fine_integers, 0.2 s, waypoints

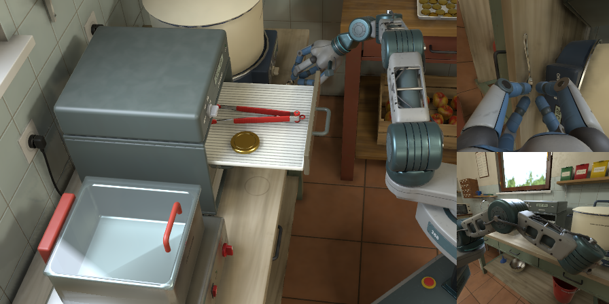R 52 -690 53, 51 -51 -69, -14 -85 51, 19, tips 0 -18 157, 20 0 157, 0 20 158, -21 0 157. Camera 1002 530 1326, -33 -61 -72, -82 56 -10
5223,-69004,5287,24708,142,7434,1902,0,-1793,15719,2047,0,15728,0,2009,15764,-2061,0,15722

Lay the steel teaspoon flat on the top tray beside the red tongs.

6298,-70127,4144,24700,138,7432,1252,0,-1497,15716,1607,0,15729,0,1518,15764,-1669,0,15722
